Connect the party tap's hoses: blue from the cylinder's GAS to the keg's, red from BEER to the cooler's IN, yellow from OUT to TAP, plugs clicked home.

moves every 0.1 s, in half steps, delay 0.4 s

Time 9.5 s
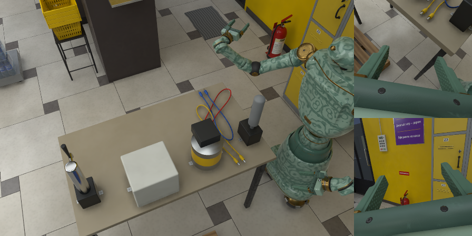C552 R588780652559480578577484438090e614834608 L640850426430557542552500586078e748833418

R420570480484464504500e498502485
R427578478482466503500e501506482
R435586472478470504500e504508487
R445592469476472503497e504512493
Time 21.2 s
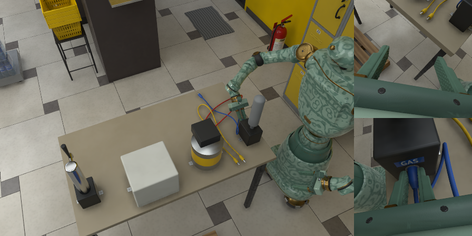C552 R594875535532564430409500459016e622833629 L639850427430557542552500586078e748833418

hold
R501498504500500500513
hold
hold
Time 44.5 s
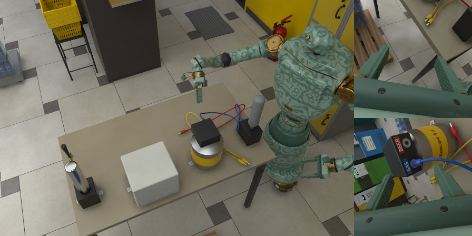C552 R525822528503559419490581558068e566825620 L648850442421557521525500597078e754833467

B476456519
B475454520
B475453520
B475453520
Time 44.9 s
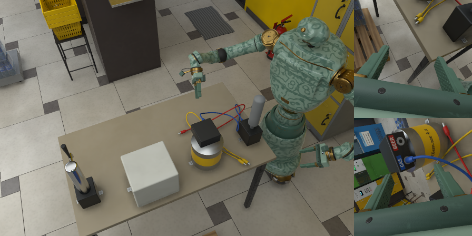C552 R524822539507559419487581557068e560825631 L651850458420557516520500598078e756833487

B475453520
B475455520
B476456519
B478458518
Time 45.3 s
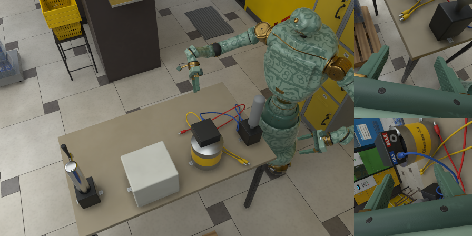C552 R522822551512559420484581557068e553825646 L653850479419557512514500599078e756833513

B479461517
B480464516
B483469514
B485472512
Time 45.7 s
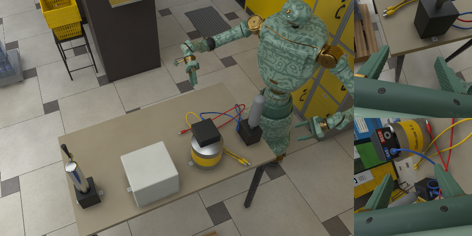C552 R519821563517559421480581555068e544825660 L655850499418557507508500600078e755833540

B487477510
B490482507
B493487505
B496492504
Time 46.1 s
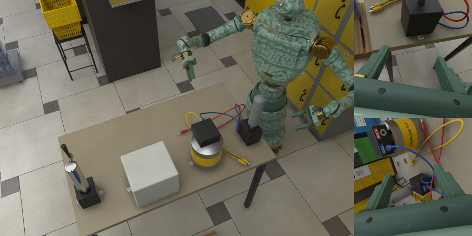C552 R516821573521558422478581554068e536825670 L655850515418557503503500600078e753833560

hold
hold
R518506495500500508500
R539516489499498516500
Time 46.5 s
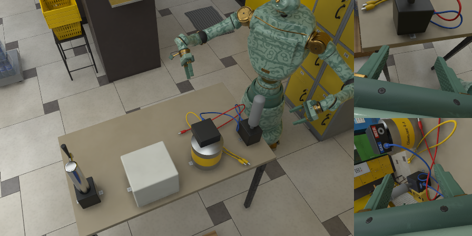C552 R514821578523558422476581554068e532825676 L654850524418557501501500600078e751833571

R559526484501498525500
R575532479501498532500
R584534477502496534500
R586534478502496534500
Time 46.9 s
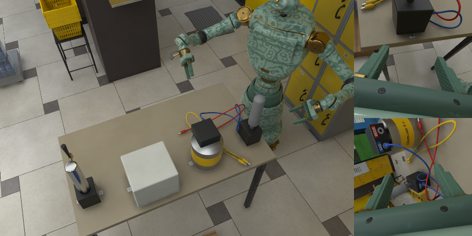C552 R515822577521559422474580554068e532826676 L654850524418557500500500600078e751833572

R586534478502496534500e525534480
R585532480502498534500e528534471
R587532482505498533500e529530467
R588530485505498533500e530528461
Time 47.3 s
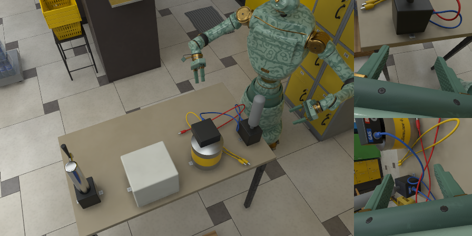C552 R528828574511562423459574553068e535832677 L654850524418557500500500600078e751833572

R588530485506500535500e537526455
R586530486506500535500e543526448
R585528488507502533500
R584528490509502534500
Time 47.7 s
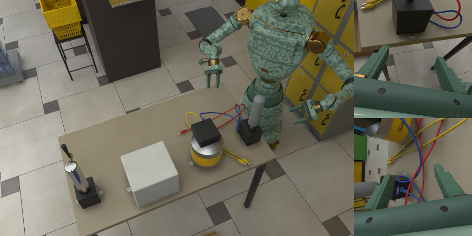C552 R549836569494565424438557554068e541839671 L654850524418557500500500600078e751833572

R584522492509502534500
R583522494509504532500
R580522497511506533500
R576520498512506531500
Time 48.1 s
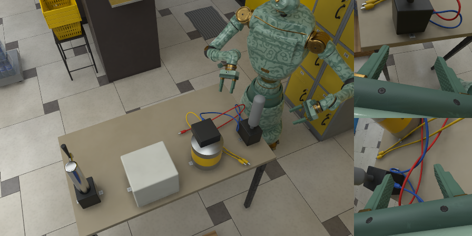C552 R568843566477564427426537556068e550845660 L654850524418557500500500600078e751833572

R559512499510504524500
R537506501506504516500
R516504501
R504502501502500501500
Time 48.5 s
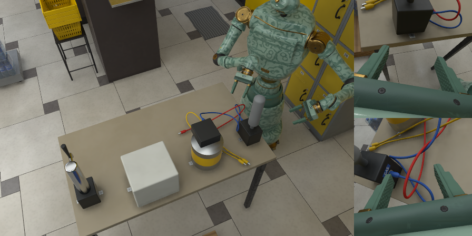C552 R586848565459560432421513560068e565850648 L654850524418557500500500600078e751833572

hold
R500500500500500500500
hold
R498500499500500500473
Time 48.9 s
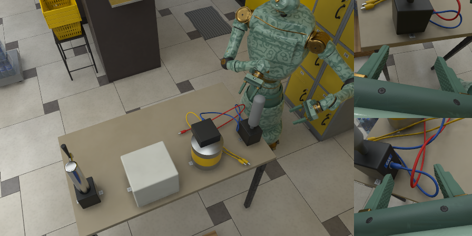C552 R595849565449557436422500562068e576853643 L654850524418557500500500600078e751833572

R487512488
R476528474
R469538466
R467542463
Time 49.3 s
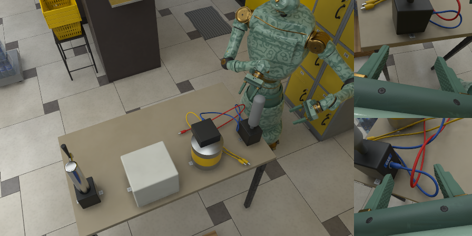C552 R595850564449557436422500562068e576853643 L654850524418557500500500600078e751833572

R473538471
R481528480
R492516491
hold
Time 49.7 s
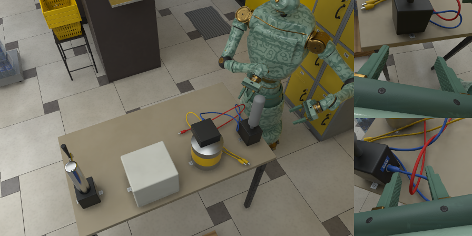C552 R591855559449557436422500562041e571849642 L654850524418557500500500600078e751833572

hold
R500498500498500499460
R500498500498500499460
R500498500500500500460
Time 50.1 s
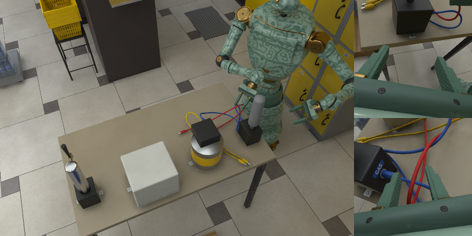C552 R586862554449558436422500562041e567846642 L654850524418557500500500600078e751833572

R500500500500500500487
hold
hold
hold
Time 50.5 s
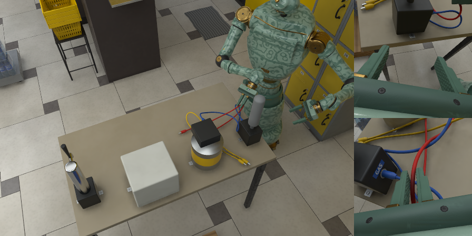C552 R586862554449557436422500562006e567846642 L654850524418557500500500600078e751833572

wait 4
R516490524500496500500
R526482547500490500500
R512486558499480502500
R492492556501470502500
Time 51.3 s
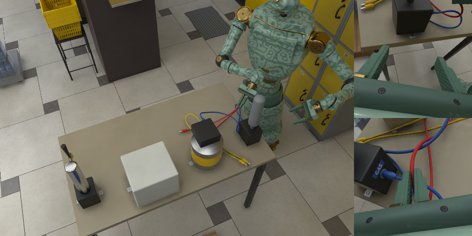C552 R586862554449557436422500562006e567846642 L654850524418557500500500600078e751833572

R479500550502464501500
R472502544500462500500
R470502543500462500500
R470502543501462498500
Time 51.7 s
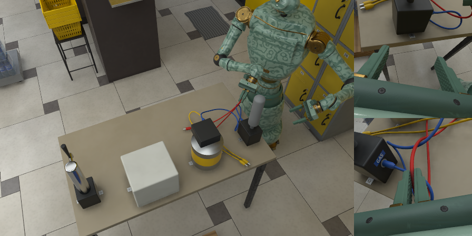C552 R589859564456557430415500553006e563849648 L654850524418557500500500600078e751833572

R472502544501462498500
R472502544500462500500
R476500539500468500500
R483498528500478500500
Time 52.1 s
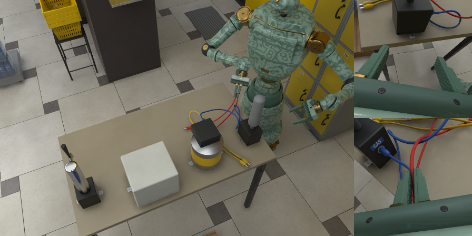C552 R583860574477557421404499528006e544840663 L654850524418557500500500600078e751833572

R491502516502488501500
hold
hold
hold
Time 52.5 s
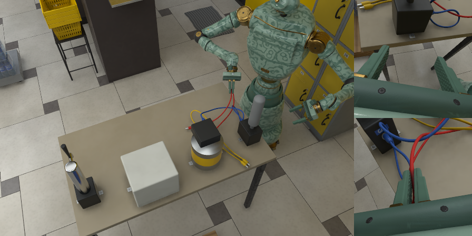C552 R577860582497557418400500503006e532827681 L654850524418557500500500600078e751833572

B499498502
B498495506
B497490511
B496484517
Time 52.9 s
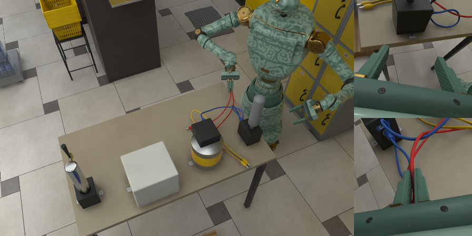C552 R577861583500557418400500500006e530824684 L654850524418557500500500600078e751833572

B494479523
B493475528
B492470533
B490465538
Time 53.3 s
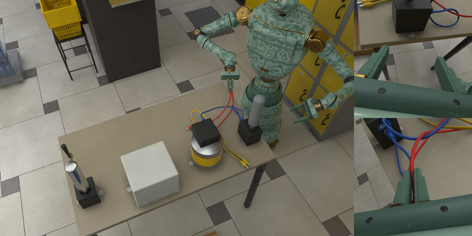C552 R577861584502557418400500498006e529825684 L656850526418557499498500600078e752833576

B489461543
B489457546
B488454549
B487452553
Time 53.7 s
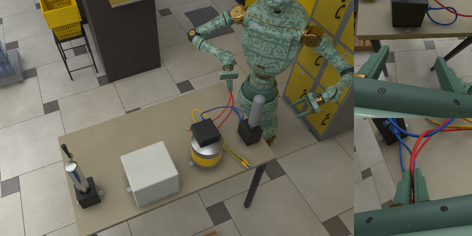C552 R577861586509557419401500488006e520825681 L661850536418557491489500599078e751833592

B487449556
B487447557
B486446558
B486445559
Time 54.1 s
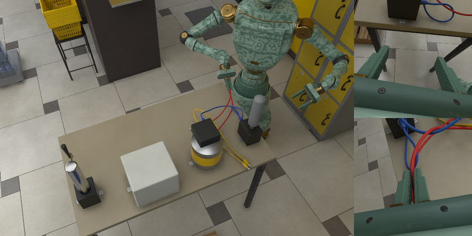C552 R576861590521557421403500474006e507825676 L666850552421557479474500597078e748833620

B486445560
B486446559
B487448557
B487449556
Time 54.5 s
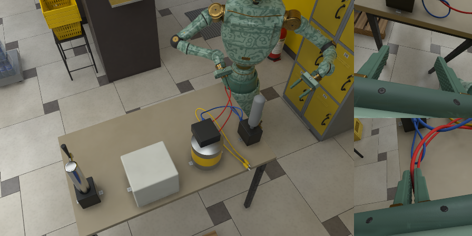C552 R575861594535557426409500458006e492825667 L670850573426557466458500591078e739833654

B487451554
R499498502 B488453550
B489456547
B490460544
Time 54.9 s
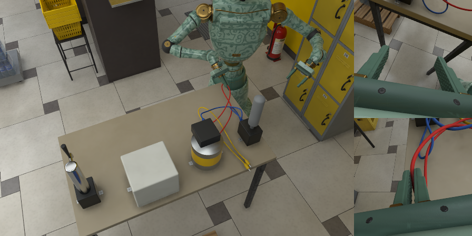C552 R573861597546557432417500444006e478825654 L670850592432557454444500583078e723833686

B490465539
B491469534
B493473529
B494478523
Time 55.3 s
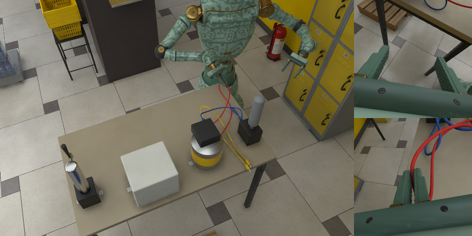C552 R570861600557557441428500430006e468824642 L667850612441557443431500572078e705833712

B495484517
B497489512
B498495506
B499498502
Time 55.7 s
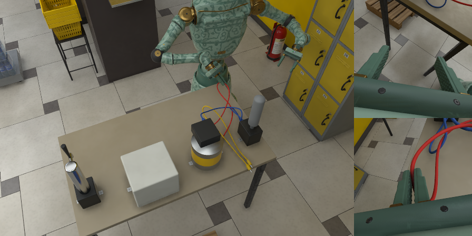C552 R568861602563557447436500424006e462824632 L663850623447557438424500565078e691833727

B500496501
B500493502
B499489503
B498485505
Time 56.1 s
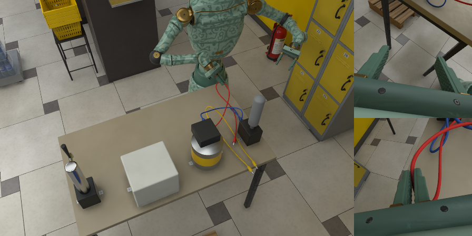C552 R568861602564557449438500422006e460824629 L662850626449557436422500562078e685833732

B498482506
B498478507
B497474508
B497471509
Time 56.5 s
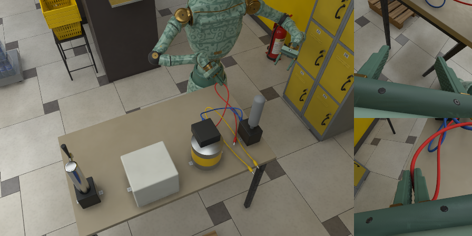C552 R565861602564557450439500421006e458824627 L659850626449557436421500562078e682833733

B496468510
B496465511
B496462512
B496458513
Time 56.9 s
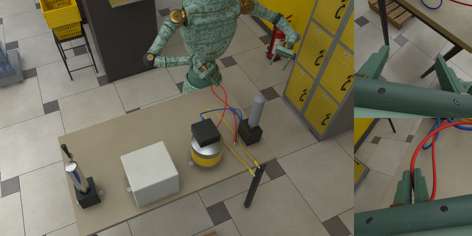C552 R557861600566557451440500420006e450824624 L651850627451557435420500560078e672833734

B495455513
B495453514
B495451516
B495448516
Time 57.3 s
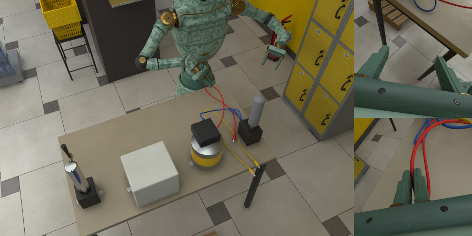C552 R548861598567557453443500418006e438824618 L640850628453557433418500557078e656833735

B495446517
B494445517
B494443518
B494442518
